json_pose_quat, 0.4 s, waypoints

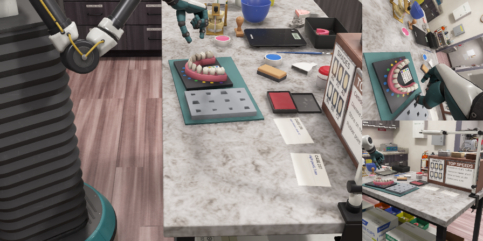R 475 -356 158, 5 -35 -94, 99 14 0, 22, tips 15 21 124, 15 72 125, 7 44 74, -10 40 66, -22 40 59. Base. Camera -281 -1456 706, 46 71 -54, 84 -54 1
{"arm": {"position": [0.475, -0.356, 0.158], "rotation": [0.135, 0.646, 0.742, -0.117], "gripper": 0.022, "thumb": [0.015, 0.021, 0.124], "index": [0.015, 0.072, 0.125], "middle": [0.007, 0.044, 0.074], "ring": [-0.010, 0.040, 0.066], "little": [-0.022, 0.040, 0.059]}, "base": [0.000, 0.000, 0.000]}

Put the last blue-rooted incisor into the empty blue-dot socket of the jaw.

{"arm": {"position": [0.475, -0.356, 0.154], "rotation": [0.133, 0.648, 0.742, -0.114], "gripper": 0.021, "little": [-0.021, 0.040, 0.059]}}
